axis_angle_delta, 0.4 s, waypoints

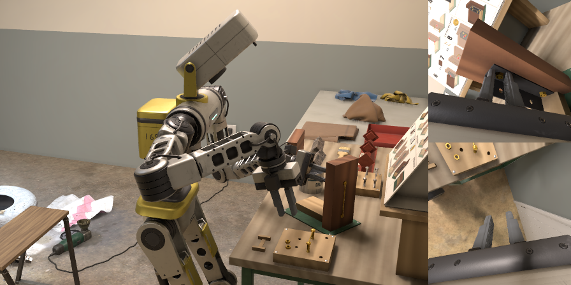R 385 -360 1053, 31 -1 -95, 93 -23 30, 24. L 486 40 987, 94 -30 -14, -22 -24 -95, 18. Base. Camera 477 -1584 1667, -21 92 -33, 97 22 0

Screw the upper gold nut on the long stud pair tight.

right position: 0.0 0.0 0.0
left position: 0.2 0.2 0.0; rotation: -0.74 0.67 0.01 11.3; gripper: 0.7
base: 0.0 0.0 0.0
